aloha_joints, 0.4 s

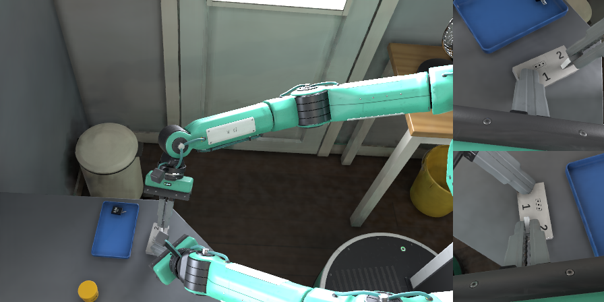R joints 63 15 -47 44 -96 70 -63, 821 -105 42, 18 65 -74, 97 -26 1, 5. L joints 92 3 -134 50 -17 15 -49, 839 -39 30, 48 -57 -67, -77 -64 0, 0. Torso joints 597. Camera 789 406 1079, -12 -57 -82, -99 10 7
[1.597, 0.060, -2.343, 0.880, -0.289, 0.258, -0.847, 0.00, 1.105, 0.262, -0.828, 0.763, -1.670, 1.227, -1.106, 0.04, 0.597]

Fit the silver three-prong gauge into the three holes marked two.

[1.583, 0.048, -2.350, 0.857, -0.289, 0.277, -0.845, 0.00, 1.103, 0.256, -0.832, 0.748, -1.672, 1.225, -1.114, 0.00, 0.596]
